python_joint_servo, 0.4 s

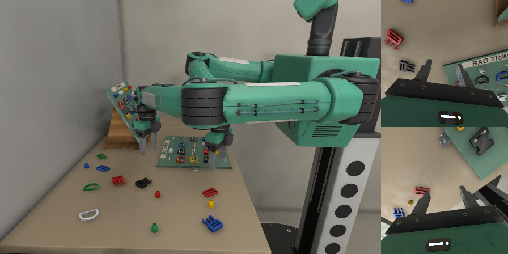R joints 97 -1 -104 105 -86 75 -42, 396 128 74, -1 0 -100, -55 -84 1, 71. L joints 90 16 -98 78 91 -82 36, 656 27 75, 0 0 -100, -43 -90 0, 60. Torso joints 576. Base. Camera 493 850 453, 0 -95 -33, -100 -1 2
right.servo_j([1.698, -0.022, -1.813, 1.835, -1.502, 1.302, -0.730])
right.gripper.move(0.071)
left.servo_j([1.572, 0.279, -1.702, 1.362, 1.592, -1.437, 0.635])
left.gripper.move(0.060)
torso.move(0.576)
base.move(0.000, 0.000, 0.000)

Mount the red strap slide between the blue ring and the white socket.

right.servo_j([1.645, -0.181, -1.828, 1.582, -1.499, 1.294, -0.471])
left.servo_j([1.558, 0.356, -1.704, 1.202, 1.600, -1.434, -0.010])
